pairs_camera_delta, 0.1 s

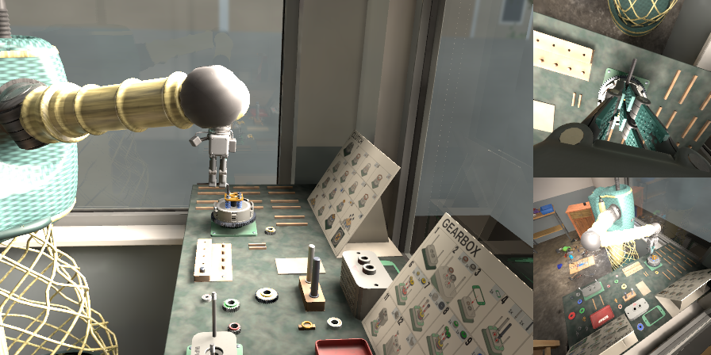R -146 10 1401, -7 95 32, -9 -32 94, 4. Base. Camera 640, 3 -94 -33

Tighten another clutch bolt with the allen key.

position x=+1 y=+1 z=+0 grip=-4 | base forward=+0 left=+0 turn_left=+0.0
